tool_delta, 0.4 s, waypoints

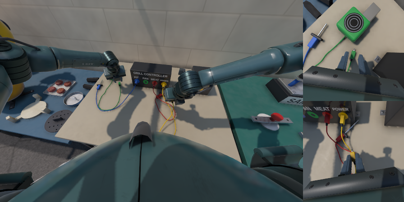R 107 404 328, -6 91 42, 99 0 14, 13. L -221 440 522, -14 91 39, 94 0 33, 30. Base. Head -4 52. Camera 487, 0 79 62, 100 0 0

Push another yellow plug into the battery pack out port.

R523648527490501520487 L500500500500500500500 B500500500
